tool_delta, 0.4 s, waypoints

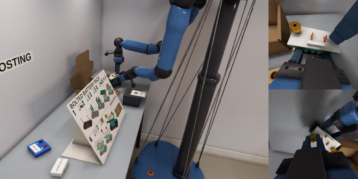R -82 538 1411, 0 100 1, 25 1 -97, 23. L -86 605 1351, -66 61 44, 55 0 83, 62. Base. Camera 652, 4 44 90, 100 -10 0

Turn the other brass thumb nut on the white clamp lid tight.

R501500500500500494508 L500499500501499499496 B500500500
